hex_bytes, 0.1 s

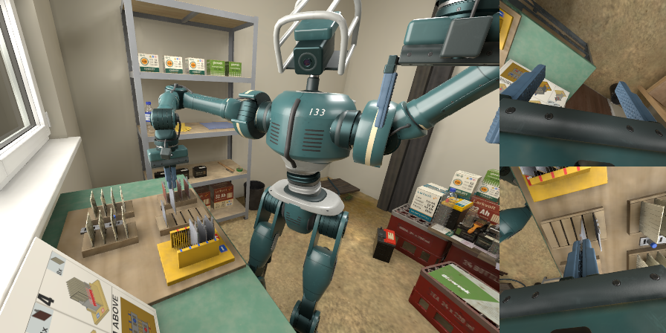R -238 325 651, 2 100 1, -86 3 -50, 2. L 245 44 296, 0 100 0, 80 0 -59, 110. Base. Camera 1350, 2 36 93, 100 -5 0

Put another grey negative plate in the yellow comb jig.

8ED8017907EB803800FED800800800800800800000800800800
